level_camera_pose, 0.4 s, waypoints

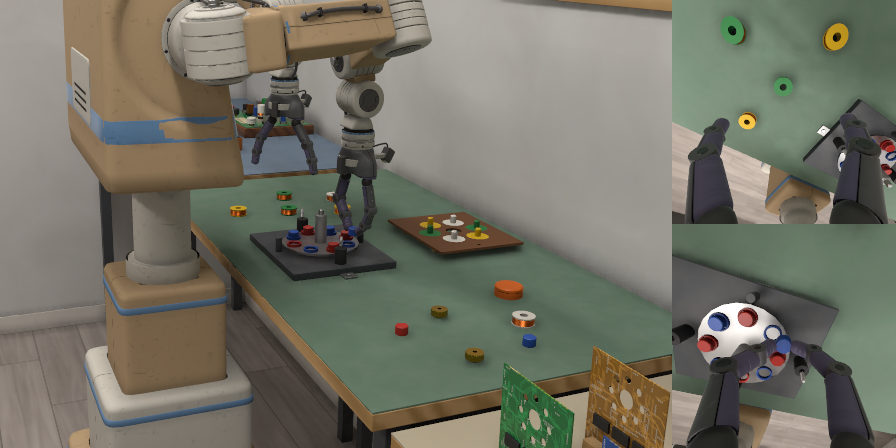R 47 476 1535, -1 100 0, 62 1 -79, 14, tips 0 -16 146, 0 14 146. L -98 427 1806, 0 100 0, 85 0 -53, 126, tips 0 75 146, 0 -74 146. Base. Camera 543, 1 30 96, 100 -3 0
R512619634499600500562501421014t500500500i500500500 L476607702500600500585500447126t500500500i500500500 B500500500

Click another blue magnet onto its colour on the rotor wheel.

R509624637499600500562501422000t500512494i500481492
